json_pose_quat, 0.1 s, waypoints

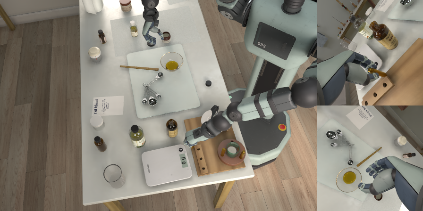R 299 -438 211, -28 49 -83, 50 -66 -56, 32, tips 13 17 104, 18 61 106, 3 61 105, -10 62 102. L 554 -60 71, 0 0 -100, -73 69 0, 8, tips 13 -30 104, 20 -50 105, 5 -49 105, -8 -34 51. Base. Camera 977 201 1196, -36 -37 -86, -63 78 -7
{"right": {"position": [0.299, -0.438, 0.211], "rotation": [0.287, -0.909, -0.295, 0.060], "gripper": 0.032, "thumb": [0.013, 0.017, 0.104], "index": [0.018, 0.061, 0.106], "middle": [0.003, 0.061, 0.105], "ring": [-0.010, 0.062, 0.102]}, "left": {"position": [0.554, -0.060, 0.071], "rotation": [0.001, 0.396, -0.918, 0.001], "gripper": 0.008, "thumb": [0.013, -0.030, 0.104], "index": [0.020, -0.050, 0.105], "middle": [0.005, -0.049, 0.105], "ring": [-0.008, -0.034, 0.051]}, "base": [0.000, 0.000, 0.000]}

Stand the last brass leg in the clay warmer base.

{"right": {"position": [0.299, -0.437, 0.211], "rotation": [0.286, -0.909, -0.298, 0.058], "thumb": [0.013, 0.016, 0.104]}, "left": {"position": [0.554, -0.060, 0.073], "gripper": 0.000, "thumb": [0.014, -0.038, 0.101], "index": [0.019, -0.045, 0.103], "middle": [0.005, -0.045, 0.104], "ring": [-0.008, -0.034, 0.050]}}
